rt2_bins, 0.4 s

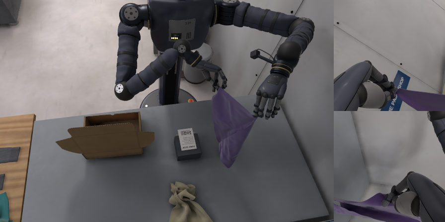R 436 92 353, 78 11 -61, -7 99 10, 0, tips 10 64 116, 21 44 123, 4 72 127, -13 68 122, -28 83 110. L 650 160 507, 55 -16 -82, -53 69 -49, 0, tips 15 -44 124, 22 -51 126, 6 -44 124, -13 -46 122, -28 -49 109. Base. Camera 986 -212 1196, -49 9 -87, 14 99 3

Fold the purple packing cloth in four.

0 112 114 150 134 155 138 255 128 128 128 128 128 128 128 128 128 128 128 128 128 128 128 133 123 111 142 135 101 255 128 128 128 128 128 128 128 128 128 128 128 128 128 128 128 128 128 128
